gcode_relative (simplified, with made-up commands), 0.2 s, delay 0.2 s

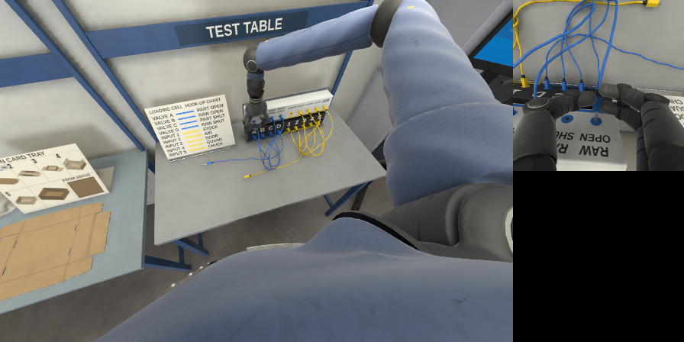R 810 -238 169, 3 -2 -100, -2 100 -3, 3, tips 0 -15 159, 15 9 161, -15 13 161. Base. Head -17 57. Camera 125 -27 850, 51 -16 -85, -29 -96 0

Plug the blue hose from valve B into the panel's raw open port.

G91 G1 X0.0 Y0.3 Z-0.2 A0.0 B0.0 C0.0 S0.0
